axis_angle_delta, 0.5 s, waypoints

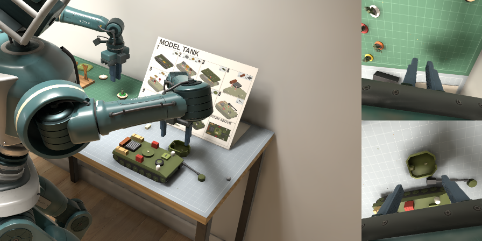R 459 -53 74, 1 -2 -100, 53 -85 2, 80. L 418 378 92, -1 0 -100, 92 38 -1, 18. Base. Camera -118 -1010 888, 44 71 -56, 87 -48 7

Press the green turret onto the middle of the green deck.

right position: 2.4 0.6 -2.1; rotation: 0.18 -0.18 0.97 1.4
left position: 0.0 0.0 0.0
base: 0.0 0.0 0.0
